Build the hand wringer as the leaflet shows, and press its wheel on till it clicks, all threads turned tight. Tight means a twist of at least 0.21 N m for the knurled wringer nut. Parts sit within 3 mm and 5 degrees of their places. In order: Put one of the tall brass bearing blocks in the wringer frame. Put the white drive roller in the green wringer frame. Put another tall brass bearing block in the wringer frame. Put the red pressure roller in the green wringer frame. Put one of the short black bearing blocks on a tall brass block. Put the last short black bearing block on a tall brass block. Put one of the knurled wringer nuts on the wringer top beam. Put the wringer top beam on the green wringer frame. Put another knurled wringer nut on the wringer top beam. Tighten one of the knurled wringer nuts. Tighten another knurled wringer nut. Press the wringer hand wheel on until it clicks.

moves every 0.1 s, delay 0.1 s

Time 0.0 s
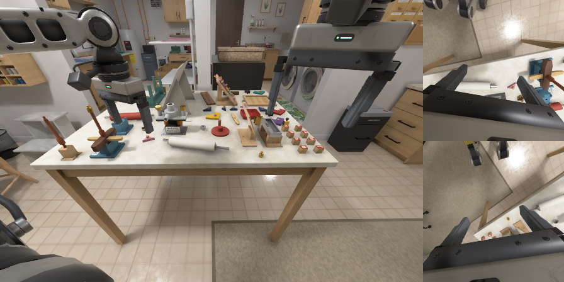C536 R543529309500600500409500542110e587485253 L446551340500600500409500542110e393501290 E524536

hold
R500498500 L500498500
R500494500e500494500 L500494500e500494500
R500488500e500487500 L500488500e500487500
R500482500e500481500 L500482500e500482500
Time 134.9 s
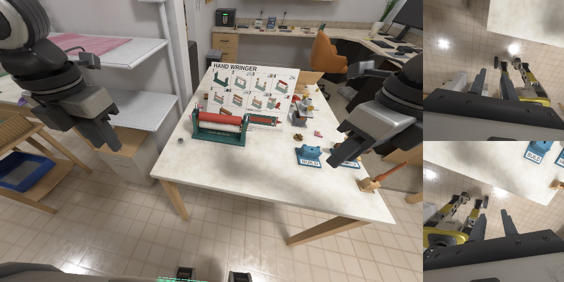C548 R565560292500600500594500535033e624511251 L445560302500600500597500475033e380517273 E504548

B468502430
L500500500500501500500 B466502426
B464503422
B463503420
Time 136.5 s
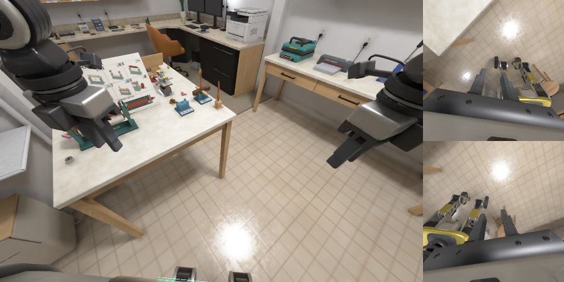C548 R565560292500600500594500535033e624511252 L445560302500600500597500474033e380517274 E504548

B491500480
R500500501 B495500490
R499500501 L499501500500499500500 B500500496
B507500494
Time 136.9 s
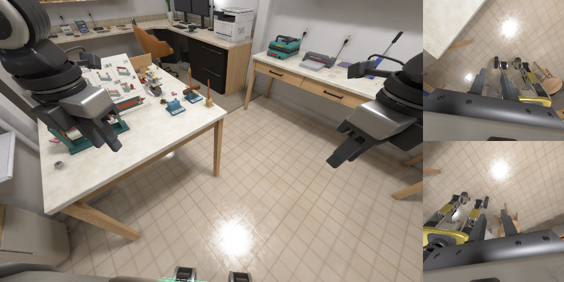C548 R565560292500600500594500535033e625511252 L445560302500600500597500475033e380517273 E504548

B515500488
B523500480
B530499474
L501500501 B537499467
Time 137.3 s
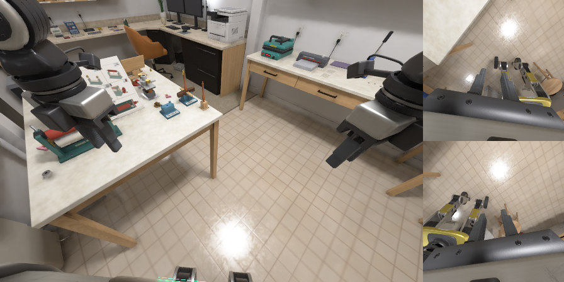C548 R565560292500600500594500535033e625511252 L445560302500600500597500475033e380517273 E504548

B543498462
B549498457
B555498452
R501500500 B560497448
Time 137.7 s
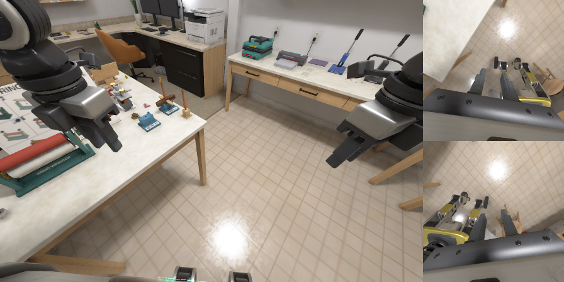C548 R565560292500600500594500535033e625511252 L445560302500600500597500475033e380517274 E504548

L500500501500501500500 B563496444
L501500501 B566496442
B569496439
B571496438
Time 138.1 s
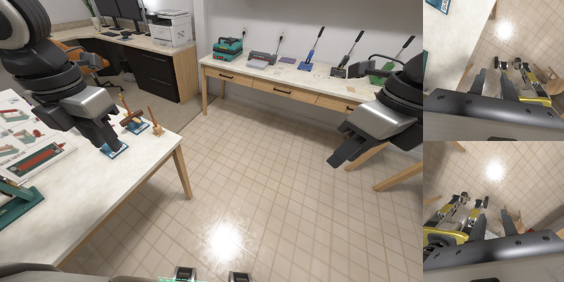C548 R565559292500600500594500535033e625511252 L445560302500600500597500474033e380517274 E504548

B571496437
R501501500 B571496438
B570496438
B568496440
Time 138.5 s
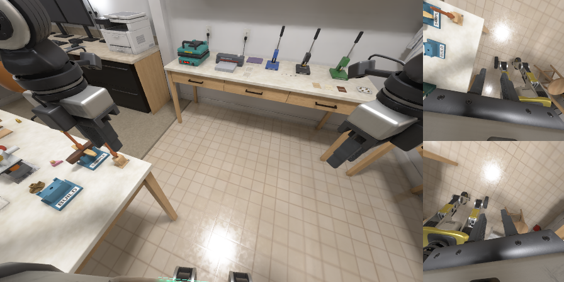C548 R565560292500600500594500535033e625511251 L445560302500600500597500474033e380517273 E504548

B566497442
B563497445
B558497449
B553497453
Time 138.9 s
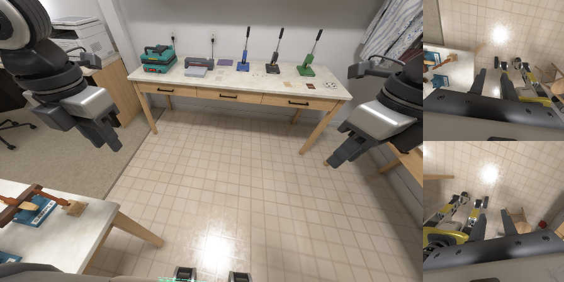C548 R565560292500600500594500535033e625511251 L445560302500600499597500474033e380517273 E504548

B548498458
B542499463
B535499469
B528499475
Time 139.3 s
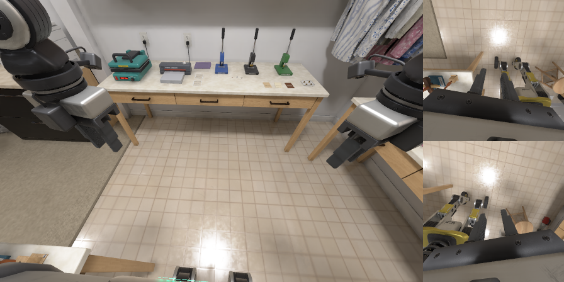C548 R565560292500600500594500535033e625511251 L445560302500600499597500474033e380517273 E504548

R500499499 B521500482
R499499500 L499500498 B513500489
B505500495
B502500500
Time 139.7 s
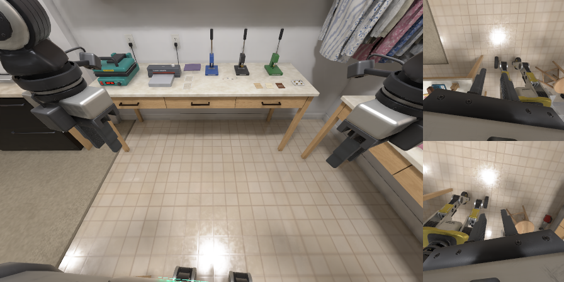C548 R565560292500600500594500535033e624511252 L445560302500600499597500474033e380517273 E504548

L500499499 B504500505
L500500501500499500500 B508500508
B512500511
B516501513
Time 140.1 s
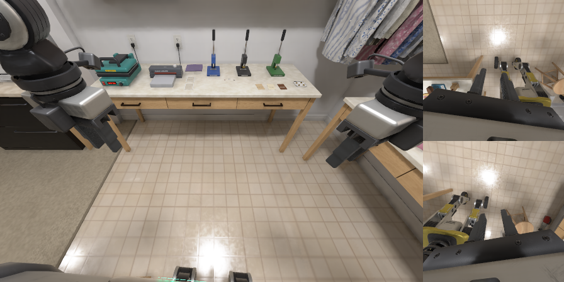C548 R565560292500600500594500535033e624511252 L445560302500600500597500475033e380517273 E504548

B519501517
B522500520
B525500523
B528501526
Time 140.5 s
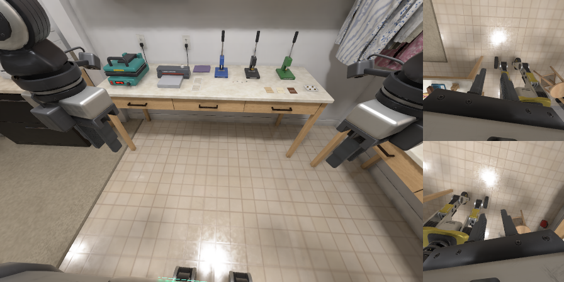C548 R565560292500600500594500535033e624511252 L445560302500600500597500475033e380517273 E504548

B531501529
B535501532
L500500500 B538501535
R500501501 B541501538
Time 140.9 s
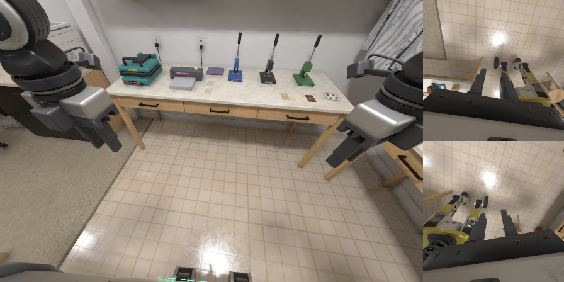C548 R565560292500600500594500535033e624511252 L445560302500600500597500475033e380517273 E504548

L499500500 B543502541
B546502543
R499500500500499500500 B549502546
B552502548
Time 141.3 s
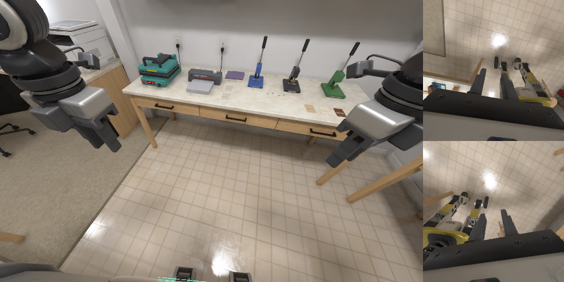C548 R564560292500600500594500535033e624511252 L445560302500600500597500475033e380517273 E504548

R500500501 B554503550
B557503552
B559503555
B561503557
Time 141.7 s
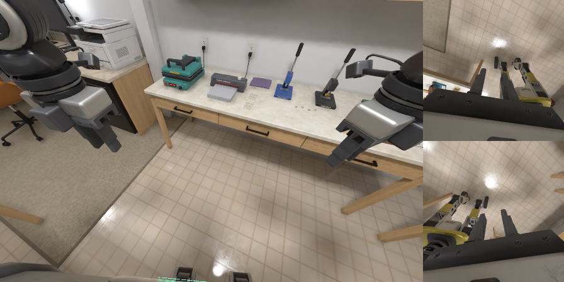C548 R564560292500600500593500536033e624511252 L445560302500600500597500475033e380517273 E504548

B563503559
B565504560
B567504562
B568504564
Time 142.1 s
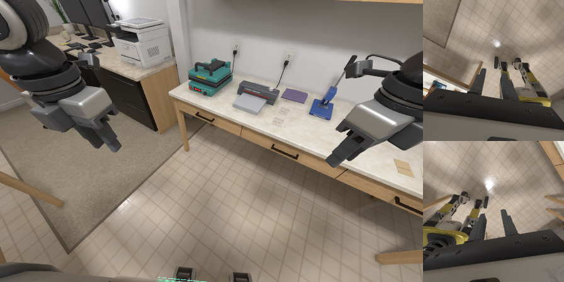C548 R564560292500600500593500536033e624511252 L445560302500600500597500475033e380517273 E504548

B569504565
B571504566
B573504567
B574505569
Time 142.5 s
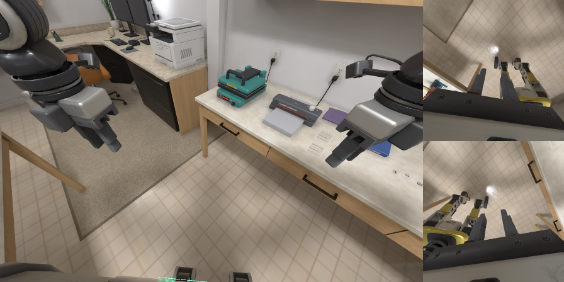C548 R564560292500600500593500535033e624511252 L445560302500600500597500475033e380517273 E504548

B574505569
B575505570
B575505570
B576505571
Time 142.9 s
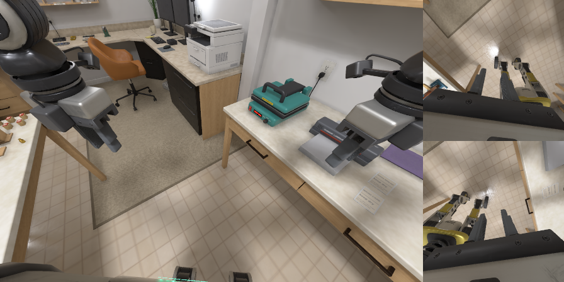C548 R564560292500600500593500535033e624511252 L445560302500600500597500475033e380517273 E504548

B576505571
B577505571
B577505571
B576505571
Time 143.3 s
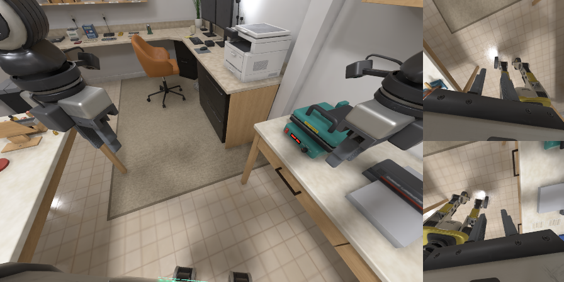C548 R564560292500600500593500536033e624511252 L445560302500600500597500475033e380517273 E504548

B576505571
B575505571
B575505570
B574505569
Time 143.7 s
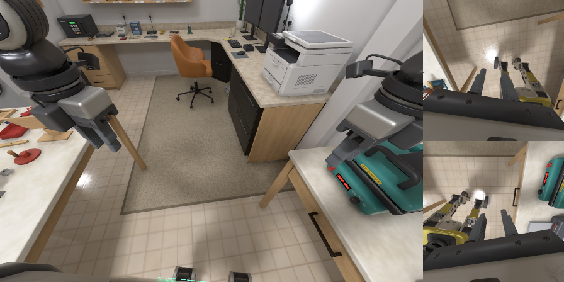C548 R564560292500600500593500536033e624511252 L445560302500600500597500475033e380517273 E504548

B573504568
B572504567
B570504565
B569504564
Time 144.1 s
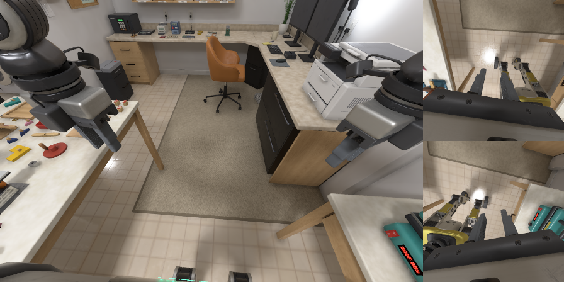C548 R564560292500600500593500536033e624511252 L445560302500600500597500475033e380517273 E504548

B568504563
B566504562
B564504560
B562503558
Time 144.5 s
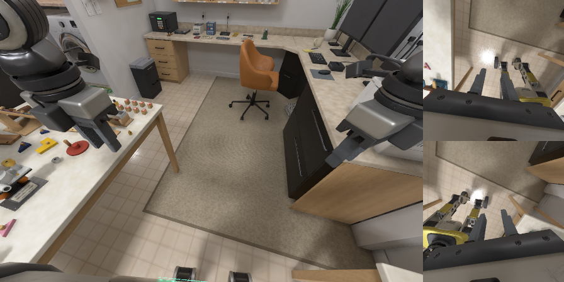C548 R564560292500600500593500536033e624511252 L445560302500600500597500475033e380517273 E504548

B560503556
B558503554
B556503551
B553502549
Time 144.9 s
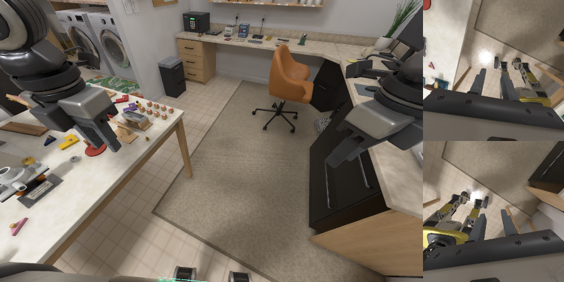C548 R564560292500600500593500535033e624511252 L445560302500600500597500475033e380517273 E504548

B550502547
B548502545
B545502542
B542501539
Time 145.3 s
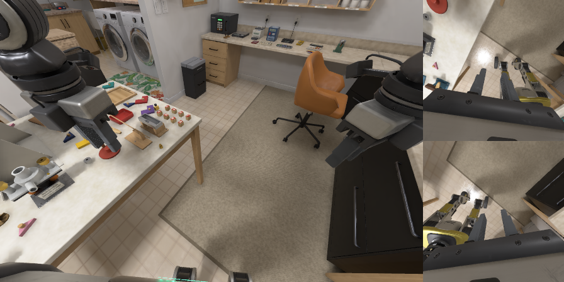C548 R564560292500600500593500535033e624511252 L445560302500600500597500475033e380517273 E504548

B539501537
B537501534
B534501531
B530501528
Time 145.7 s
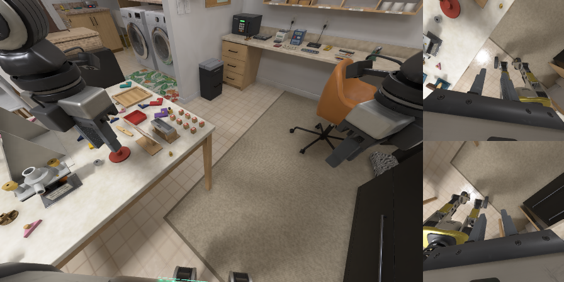C548 R564560292500600500593500535033e624511252 L445560302500600500597500475033e380517273 E504548

B527501525
B523500522
R500500499 B520500519
L501500500 B517500516
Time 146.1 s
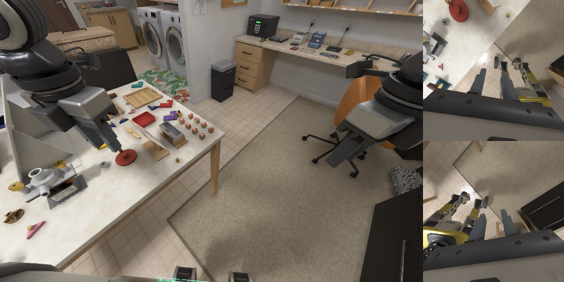C548 R564560292500600500593500535033e624511252 L445560302500600500597500475033e380517273 E504548

R501500499500501500500 B514500512
B510500509
B506500506
B503500503
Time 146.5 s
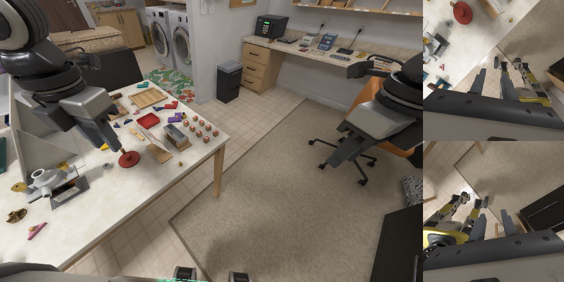C548 R565560292500600500594500535033e624511252 L445560302500600500597500475033e380517273 E504548

hold
hold
L498502501500493500520
L495504503500485500500
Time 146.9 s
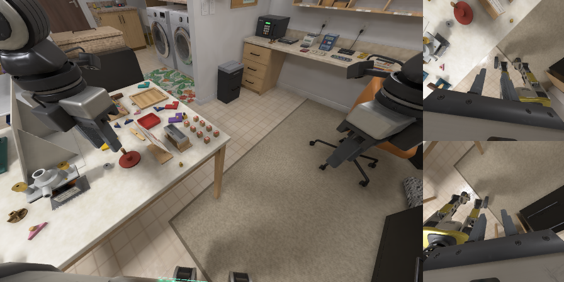C548 R565560292500600500594500535033e624511252 L445560302500600500598500479033e380518273 E504548

L491508505500475500500
L488510506500467500500
L486511507500463500500
L486511507500463500500
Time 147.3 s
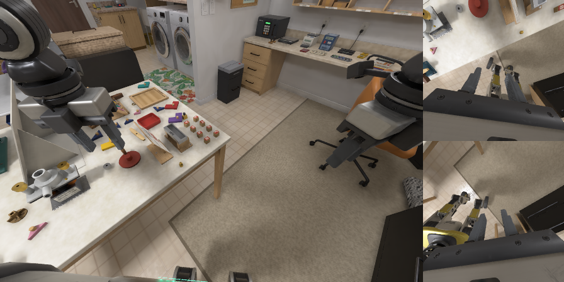C548 R565560292500600500594500535033e625511252 L440564304500600500597500524053e378520270 E504548

L487511507500462500500
L487511507500462500500
L487512507499462500500
L487511508500462500500e497501492
